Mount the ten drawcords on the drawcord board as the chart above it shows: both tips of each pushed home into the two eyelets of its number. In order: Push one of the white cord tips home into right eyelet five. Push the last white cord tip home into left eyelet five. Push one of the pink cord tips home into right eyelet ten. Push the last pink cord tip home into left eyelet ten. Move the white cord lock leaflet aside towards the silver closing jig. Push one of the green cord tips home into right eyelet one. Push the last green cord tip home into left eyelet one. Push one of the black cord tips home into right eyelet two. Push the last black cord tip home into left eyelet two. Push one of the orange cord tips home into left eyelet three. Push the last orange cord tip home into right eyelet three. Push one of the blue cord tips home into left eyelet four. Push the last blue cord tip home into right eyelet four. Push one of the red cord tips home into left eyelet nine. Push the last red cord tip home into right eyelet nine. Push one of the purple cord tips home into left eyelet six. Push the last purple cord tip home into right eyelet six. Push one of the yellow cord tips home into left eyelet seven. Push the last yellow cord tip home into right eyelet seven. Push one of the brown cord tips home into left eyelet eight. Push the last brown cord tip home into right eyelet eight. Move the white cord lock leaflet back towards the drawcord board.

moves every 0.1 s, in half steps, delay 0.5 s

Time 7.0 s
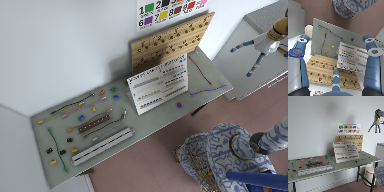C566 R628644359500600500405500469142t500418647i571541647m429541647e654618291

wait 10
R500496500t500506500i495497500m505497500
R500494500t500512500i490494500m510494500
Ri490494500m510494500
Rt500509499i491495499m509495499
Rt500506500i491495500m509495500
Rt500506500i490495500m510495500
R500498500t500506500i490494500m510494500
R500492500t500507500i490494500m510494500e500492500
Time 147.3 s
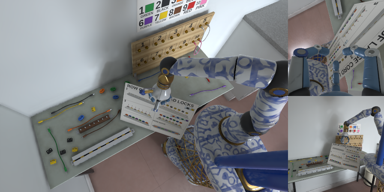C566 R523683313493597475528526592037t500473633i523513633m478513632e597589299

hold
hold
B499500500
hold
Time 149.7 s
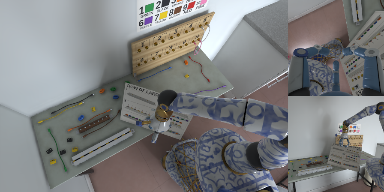C566 R518683277493597475528526592037t500473633i523513633m478513632e590589262

B480536499
B480536500
B480535500
B481534500
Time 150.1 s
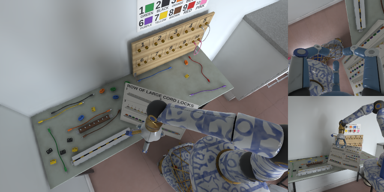C566 R508683267493597475528526592037t500473633i523513633m478513632e580589251

B483531500
B484529500
B486525500
B488521500
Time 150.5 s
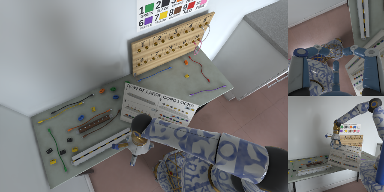C566 R496683254493597475528526592037t500473633i523513633m478513632e568589239

B491516500
B494512500
B496507500
B499504500
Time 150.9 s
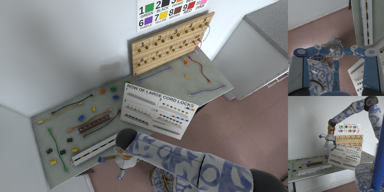C566 R486683243493597475528526592037t500473633i523513633m478513632e558589229

B502507500
B506515500
B509524500
B512532501
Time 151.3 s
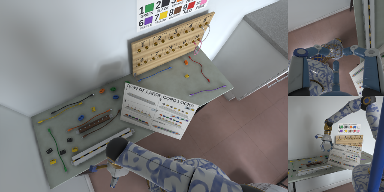C566 R481683238493597475528526592037t500473633i523513633m478513632e554589224

B515539501
B517545501
B519551501
B521556501
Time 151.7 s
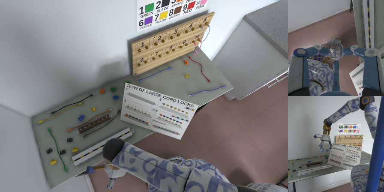C566 R476683238492597475528526592037t500473633i523513633m478513632e548589224

B522559501
B522561501
B522560501
B522558501
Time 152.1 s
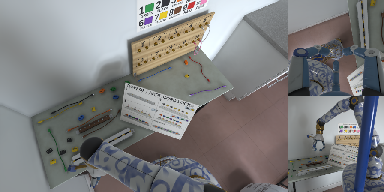C566 R458683239493597475528526592037t500473633i523513633m478513632e528589225

B521555501
B519551500
B516546500
B514539501
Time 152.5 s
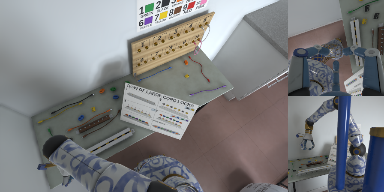C566 R431683240493597475528526593037t500473633i523513633m478513632e501589226

B512531501
B509523500
B505514500
hold
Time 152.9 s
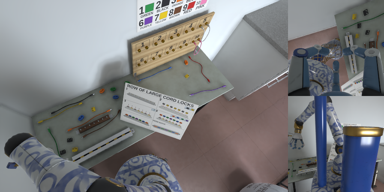C566 R407683241493597475527526593037t500473633i523513633m478513632e478589228

hold
hold
hold
hold
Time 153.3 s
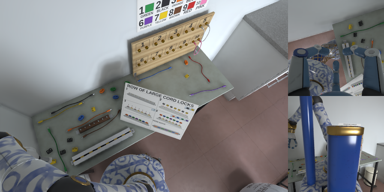C566 R394683242493597475527526593037t500473633i523513633m478513632e467589228

hold
R499504504502492502500t500504500i497498500m503498500
R493510509505480505500t500505500i496497500m504498500
R488520516510460511500t500505500i496497500m504498500
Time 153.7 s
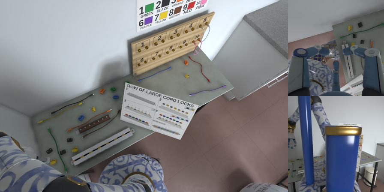C566 R393683241493597475527526593037t500473633i523513633m478513632e467589228

R485528522514444516500t500499500i499500500m501500500
R480538529517428520500t500502499i496498498m504498498
R477544534521416519500t500501500i499499500m501499500
R473544536523412519500t500501499i497498498m503498499
